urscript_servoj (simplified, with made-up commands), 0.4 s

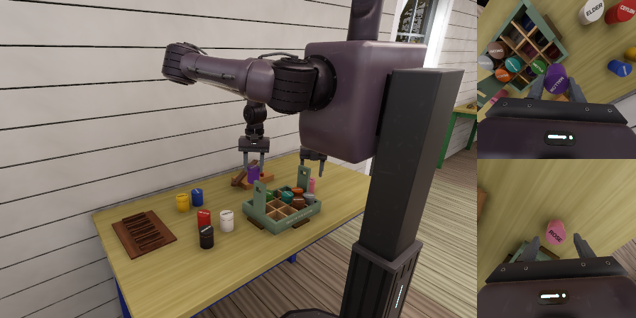R joints 93 55 -126 125 -61 -17 20, 321 -216 89, 0 0 -100, -70 -71 0, 68. L joints 100 27 -111 119 -72 -1 135, 362 77 174, 0 0 -100, 70 71 0, 46. Torso joints 830. Base. Camera -340 669 575, 75 -55 -37, -60 -80 0
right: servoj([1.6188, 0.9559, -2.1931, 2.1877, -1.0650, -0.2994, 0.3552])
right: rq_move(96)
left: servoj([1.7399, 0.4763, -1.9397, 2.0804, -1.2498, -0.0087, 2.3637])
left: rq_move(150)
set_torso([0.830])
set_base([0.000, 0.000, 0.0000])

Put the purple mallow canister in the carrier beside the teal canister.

right: servoj([1.6157, 0.9524, -2.1936, 2.1835, -1.0610, -0.3011, 0.3547])
left: servoj([1.6903, 0.1599, -1.9276, 1.9486, -1.2158, -0.0150, 2.5526])
left: rq_move(163)
set_torso([0.832])
set_base([0.000, 0.000, -0.0002])
